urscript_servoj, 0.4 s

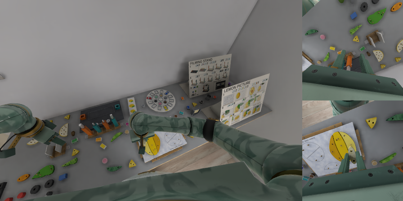R joints 43 12 -77 104 86 -125 117, 305 5 103, 0 0 -100, -16 99 0, 20. L joints 49 83 -66 121 102 -90 35, 329 395 190, -1 0 -100, 51 86 -1, 43. Torso joints 434. Base. Head -8 50. Camera 113 -11 667, 64 -9 -77, -14 -99 0
servoj([0.7566, 0.2045, -1.3448, 1.8218, 1.4997, -2.1784, 2.0355]) # right
rq_move(210) # right
servoj([0.8617, 1.4427, -1.1595, 2.1094, 1.7802, -1.5772, 0.6134]) # left
rq_move(155) # left
set_torso([0.434])
set_base([0.000, 0.000, 0.0000])
set_head([-0.1407, 0.8738])

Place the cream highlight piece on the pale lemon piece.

servoj([0.6967, 0.2078, -1.3480, 1.7473, 1.3642, -2.0712, 1.9363]) # right
rq_move(236) # right
servoj([0.8615, 1.4430, -1.1595, 2.1089, 1.7801, -1.5765, 0.6124]) # left
